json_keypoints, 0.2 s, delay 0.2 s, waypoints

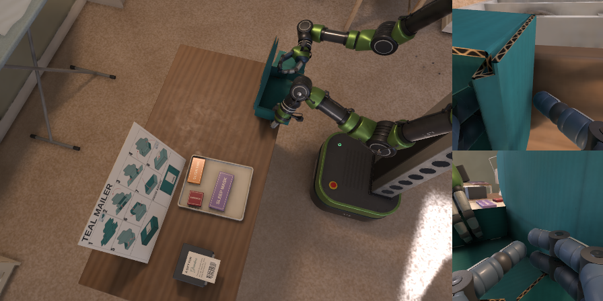R 604 -93 82, 52 85 -1, 85 -52 9, 1, tips 0 -10 145, 12 9 147, -12 8 147. L 589 121 27, 25 -22 -94, 13 97 -19, 18, tips 0 14 145, 12 -22 146, -12 -20 147. Base. Camera 602 766 1197, 11 -36 -93, -96 -27 -1
{"right": {"points": [541.6, -195.7, 83.4, 594.9, -87.7, 81.0, 613.1, -98.8, 83.0], "thumb": [0.0, -9.7, 145.4], "index": [11.5, 9.2, 146.7], "middle": [-11.5, 8.5, 146.8]}, "left": {"points": [558.8, 146.6, 140.3, 591.9, 139.2, 23.6, 586.9, 102.2, 30.7], "thumb": [0.0, 14.0, 145.1], "index": [11.5, -21.9, 146.4], "middle": [-11.5, -20.5, 146.7]}, "base": [0.0, 0.0, 0.000]}

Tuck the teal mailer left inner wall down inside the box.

{"right": {"points": [541.0, -195.3, 78.9, 594.4, -87.3, 76.0, 612.9, -98.6, 77.7], "thumb": [0.0, -9.5, 145.2], "index": [11.5, 9.3, 146.7], "middle": [-11.5, 7.8, 146.1]}, "left": {"points": [571.0, 178.7, 135.7, 608.3, 137.8, 27.8, 600.7, 106.1, 43.1], "thumb": [0.0, 13.8, 145.1], "index": [11.5, -19.0, 145.5], "middle": [-11.5, -18.6, 145.4]}, "base": [0.1, 0.1, 0.000]}
